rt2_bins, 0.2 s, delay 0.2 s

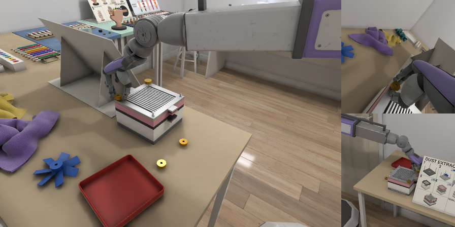R 808 113 879, -1 1 -100, 99 11 -1, 23, tips 15 27 122, 24 65 123, 7 66 124, -8 28 66, -17 30 57. Base. Camera 391 517 1216, 40 -71 -58, -85 -52 5

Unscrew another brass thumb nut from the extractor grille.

0 128 128 127 127 128 52 167 128 129 128 129 127 128 128 127 128 128 128 130 128 128 128 128 128 128
